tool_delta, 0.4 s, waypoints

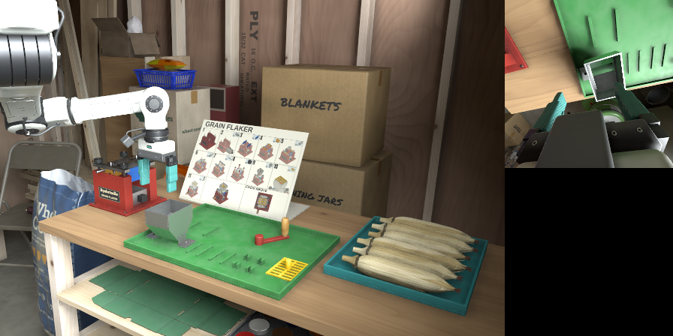R -253 381 1179, 0 100 0, 82 0 -57, 94. Base. Camera 544, 0 27 96, 100 -2 0

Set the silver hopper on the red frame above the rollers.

R499542507500500488500 B499500500
